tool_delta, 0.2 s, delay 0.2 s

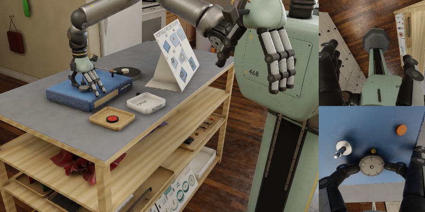R -305 510 1150, 3 100 -1, 90 -4 -44, 43, tips 0 -31 129, 23 87 141, 0 29 131, -23 86 142. L 182 193 548, 0 100 0, -58 0 82, 126, tips 0 76 145, 23 -74 147, 0 -74 147, -23 -74 147. Camera 573, 1 45 89, 100 -3 0

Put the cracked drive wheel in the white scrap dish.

R500502478500500500485t500505499i500502499m500492498r500493503 L500500500500500500500
